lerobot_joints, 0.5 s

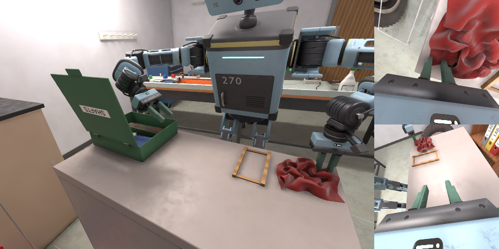R joints 114 67 -99 108 138 -51 -72, 468 -200 169, 1 82 -57, 100 -1 0, 43. L joints 121 76 -124 132 71 -68 70, 334 339 14, 0 0 -100, 18 -98 0, 22. Torso joints 418. Base. Camera 943 169 420, -78 -45 -44, -48 88 -5
{"right_j1.pos": 113.7, "right_j2.pos": 66.8, "right_j3.pos": -98.5, "right_j4.pos": 107.6, "right_j5.pos": 138.2, "right_j6.pos": -50.9, "right_j7.pos": -71.7, "right_grip.pos": 39, "left_j1.pos": 121.2, "left_j2.pos": 75.7, "left_j3.pos": -124.2, "left_j4.pos": 132.3, "left_j5.pos": 70.7, "left_j6.pos": -68.2, "left_j7.pos": 70.3, "left_grip.pos": 20, "t1.pos": 418.1, "forward.pos": 0.0, "left.pos": 0.0, "turn_left.pos": 0.0}

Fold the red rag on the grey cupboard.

{"right_j1.pos": 113.7, "right_j2.pos": 66.8, "right_j3.pos": -98.5, "right_j4.pos": 107.6, "right_j5.pos": 138.2, "right_j6.pos": -50.9, "right_j7.pos": -71.6, "right_grip.pos": 39, "left_j1.pos": 120.8, "left_j2.pos": 74.7, "left_j3.pos": -124.1, "left_j4.pos": 132.0, "left_j5.pos": 71.1, "left_j6.pos": -68.0, "left_j7.pos": 70.8, "left_grip.pos": 15, "t1.pos": 417.9, "forward.pos": 0.0, "left.pos": -0.1, "turn_left.pos": 0.0}
